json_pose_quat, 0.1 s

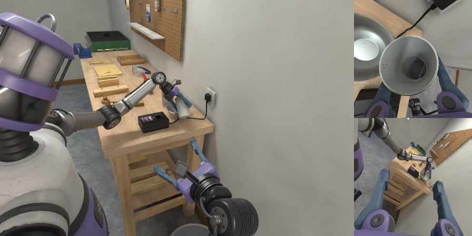R 383 -109 1178, -5 99 -13, 91 9 40, 100. L 683 437 988, 57 -35 -74, 39 -68 62, 74. Camera 197 -474 1550, 38 76 -52, 91 -42 4
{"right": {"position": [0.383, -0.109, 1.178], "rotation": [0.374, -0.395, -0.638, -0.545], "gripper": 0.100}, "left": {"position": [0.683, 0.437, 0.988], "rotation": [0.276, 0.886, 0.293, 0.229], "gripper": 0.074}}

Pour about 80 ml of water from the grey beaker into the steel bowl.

{"left": {"position": [0.669, 0.451, 1.000], "rotation": [0.216, 0.901, 0.274, 0.258], "gripper": 0.069}}
